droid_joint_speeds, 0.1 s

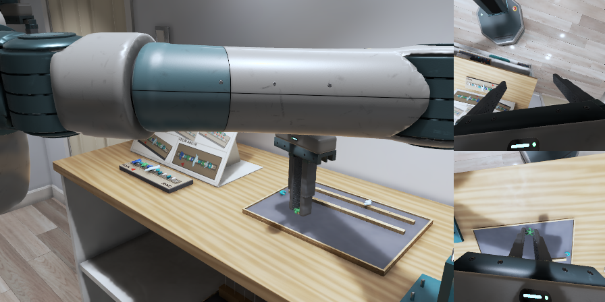R joints 92 84 -99 121 -94 83 -103, 437 -485 66, 0 0 -100, 63 77 0, 21. L joints 114 54 -90 115 -69 101 -116, 503 284 303, 0 0 -100, 0 100 0, 128. Torso joints 707. Base. Camera -302 -592 456, 88 32 -34, 34 -94 -1

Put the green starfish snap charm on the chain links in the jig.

[-0.05, -0.53, 0.05, 0.09, -0.01, 0.01, 1.30, 1.00, 0.00, 0.00, 0.00, 0.00, 0.00, 0.00, 0.00, 0.00, 0.000, 0.000, 0.000, 0.00]
